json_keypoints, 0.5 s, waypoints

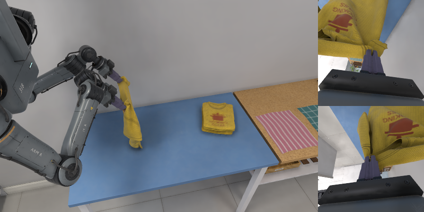R 382 56 1201, 58 0 -82, 0 100 0, 3. L 382 265 1200, 57 0 -82, 0 100 0, 4. Base. Camera 427 -716 1895, 12 72 -68, 98 -19 -4
{"right": {"points": [312.8, 56.4, 1298.8, 381.8, 44.5, 1200.7, 381.9, 67.8, 1200.6]}, "left": {"points": [312.7, 264.9, 1298.7, 381.6, 277.1, 1200.5, 381.7, 253.0, 1200.5]}, "base": [0.0, 0.0, 0.000]}

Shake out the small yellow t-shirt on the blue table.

{"right": {"points": [311.8, 55.9, 1250.3, 381.9, 44.1, 1153.1, 382.1, 64.5, 1152.9]}, "left": {"points": [313.4, 266.3, 1250.0, 382.1, 277.8, 1151.7, 382.2, 256.9, 1151.6]}, "base": [-0.3, 0.0, 0.000]}
